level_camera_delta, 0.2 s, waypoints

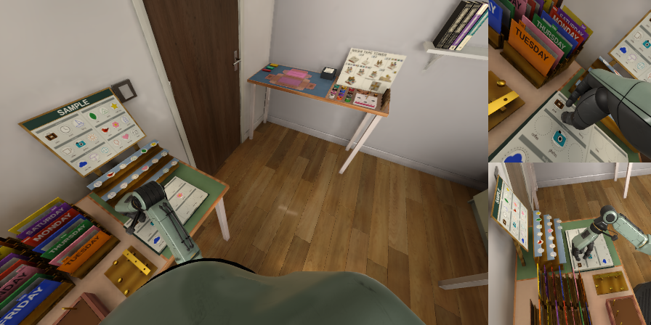R -433 671 294, -10 100 1, -95 -9 31, 5, tips 19 39 148, 21 73 150, 8 53 90, -14 48 80. Base. Camera 722, 0 75 67, 100 0 0

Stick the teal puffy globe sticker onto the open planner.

R517490535503498516495t500504500i500496500m500499500r500500500 B500500500
